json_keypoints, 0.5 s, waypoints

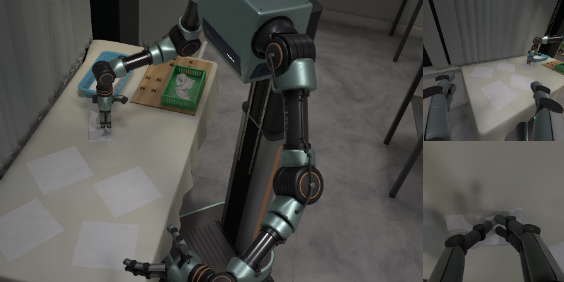R 369 -360 790, 0 0 -100, 35 94 0, 3, tips 0 -10 145, 12 10 146, -12 10 147. L 490 381 1027, 38 -89 -23, -92 -40 1, 126, tips 0 75 145, 12 -74 147, -12 -74 147. Base. Camera 774 1018 2064, -40 -61 -68, -88 46 11
{"right": {"points": [369.5, -360.4, 909.7, 365.4, -370.9, 789.7, 373.5, -349.3, 789.8], "thumb": [0.0, -10.4, 145.4], "index": [11.5, 9.7, 146.5], "middle": [-11.5, 9.8, 146.7]}, "left": {"points": [444.0, 488.2, 1055.1, 423.1, 352.1, 1027.5, 557.1, 410.1, 1026.5], "thumb": [0.0, 75.1, 145.4], "index": [11.5, -74.1, 146.5], "middle": [-11.5, -74.1, 146.5]}, "base": [0.0, 0.0, 0.000]}

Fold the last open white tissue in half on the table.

{"right": {"points": [369.3, -361.7, 886.2, 364.1, -375.1, 766.2, 374.3, -348.1, 766.2], "thumb": [0.0, -13.4, 145.4], "index": [11.5, 12.8, 146.5], "middle": [-11.5, 12.9, 146.7]}, "left": {"points": [443.9, 488.7, 1054.9, 423.1, 352.5, 1027.3, 557.1, 410.6, 1026.4]}, "base": [0.7, 0.0, 0.001]}
